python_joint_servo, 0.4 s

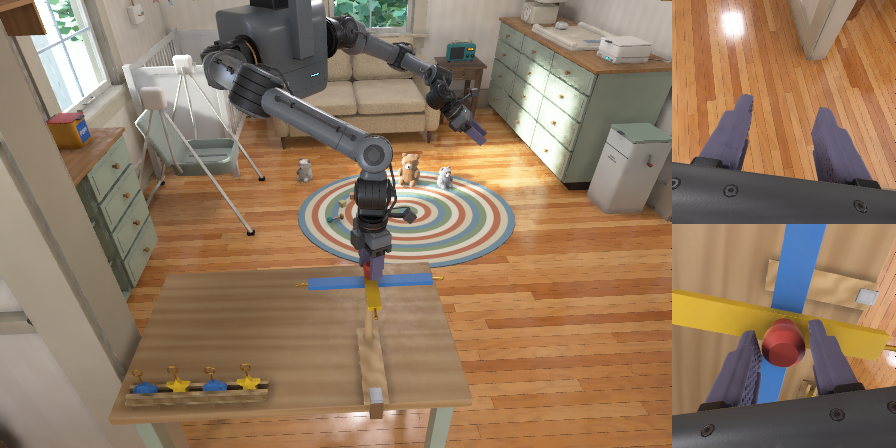R joints 99 28 -127 59 -65 23 -123, 621 -333 262, 0 0 -100, 91 -41 0, 43. L joints 11 66 -22 119 -39 -62 -70, 529 425 295, 71 32 -63, 41 -91 0, 52. Torso joints 528. Base. Camera 1071 -949 937, -54 60 -58, 76 65 -3
right.servo_j([1.726, 0.497, -2.212, 1.034, -1.141, 0.400, -2.138])
right.gripper.move(0.043)
left.servo_j([0.184, 1.158, -0.387, 2.074, -0.687, -1.075, -1.214])
left.gripper.move(0.052)
torso.move(0.528)
base.move(0.000, 0.000, 0.000)

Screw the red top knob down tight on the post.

right.servo_j([1.761, 0.485, -2.289, 1.069, -1.082, 0.437, -2.668])
right.gripper.move(0.024)
left.servo_j([0.184, 1.157, -0.386, 2.075, -0.689, -1.075, -1.212])
